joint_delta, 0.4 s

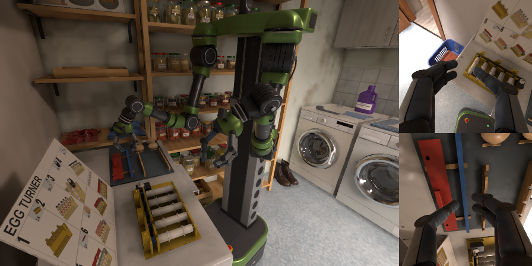R joints 3 11 110 -9 -85 -168, 558 -261 941, -5 1 -100, -95 30 5, 23, tips 0 -21 145, 12 19 147, -12 19 146. L joints 23 6 139 51 -103 91, 530 301 1117, 69 12 -71, 18 -98 0, 29, tips 0 24 146, 12 -23 146, -12 -23 147. Torso joints 643. Base. Camera 879 626 1388, -63 -68 -37, -74 67 2

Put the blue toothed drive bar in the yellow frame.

R500503505500492499499t500500500i500500500m500500500 L500506503502494507501t500500500i500500500m500501500 T490 B500500500
